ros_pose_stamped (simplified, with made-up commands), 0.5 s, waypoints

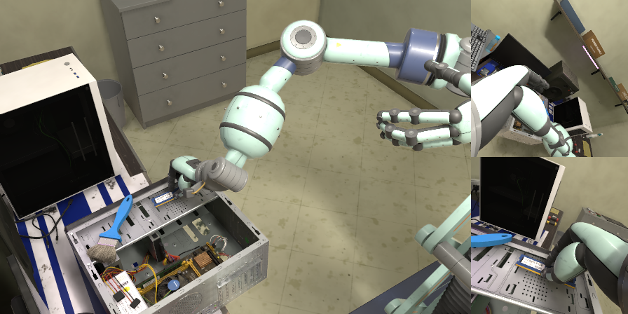R 633 -493 812, 28 -25 -93, 2 -96 27, 0, tips 15 35 125, 16 57 126, 7 44 66, -10 42 59. L 396 -110 1243, 23 -96 -18, -92 -27 27, 96, tips 15 12 123, 21 -106 124, 4 -106 125, -13 -107 122. Camera 849 216 1598, -35 -64 -68, -87 49 -1
right_pose: {position: {x: 0.6333, y: -0.4931, z: 0.8121}, orientation: {x: 0.981, y: 0.028, z: 0.141, w: 0.132}}
right_gripper: {position: 0.0003}
right_thumb: {thumb_x: 0.0151, thumb_y: 0.0355, thumb_z: 0.1248}
right_index: {index_x: 0.0158, index_y: 0.0570, index_z: 0.1264}
right_middle: {middle_x: 0.0066, middle_y: 0.0444, middle_z: 0.0660}
right_ring: {ring_x: -0.0101, ring_y: 0.0423, ring_z: 0.0587}
left_pose: {position: {x: 0.3959, y: -0.1099, z: 1.2433}, orientation: {x: 0.663, y: -0.387, z: 0.444, w: 0.462}}
left_gripper: {position: 0.0960}
left_thumb: {thumb_x: 0.0150, thumb_y: 0.0120, thumb_z: 0.1231}
left_index: {index_x: 0.0211, index_y: -0.1056, index_z: 0.1242}
left_middle: {middle_x: 0.0039, middle_y: -0.1062, middle_z: 0.1253}
left_ring: {ring_x: -0.0126, ring_y: -0.1069, ring_z: 0.1215}

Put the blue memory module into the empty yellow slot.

right_pose: {position: {x: 0.6346, y: -0.5042, z: 0.8114}, orientation: {x: 0.942, y: 0.074, z: 0.146, w: 0.293}}
right_gripper: {position: 0.0000}
right_thumb: {thumb_x: 0.0152, thumb_y: 0.0433, thumb_z: 0.1223}
right_index: {index_x: 0.0169, index_y: 0.0490, index_z: 0.1236}
right_middle: {middle_x: 0.0065, middle_y: 0.0445, middle_z: 0.0661}
left_pose: {position: {x: 0.3959, y: -0.1102, z: 1.2429}, orientation: {x: 0.663, y: -0.387, z: 0.445, w: 0.462}}
